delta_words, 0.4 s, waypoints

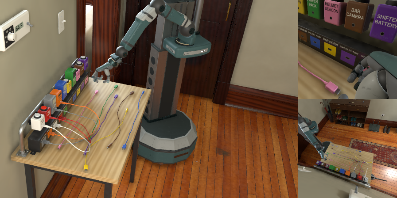R -167 1171 1897, 1 85 -53, -100 1 -2, 16, tips 17 26 106, 17 69 108, 6 44 74. Base. Camera 1216, 6 55 83, 99 -11 0

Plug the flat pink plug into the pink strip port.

R left 17 down 20 near 38 tipnear 2 close 1t500500500i500499500m499500500 B500500500
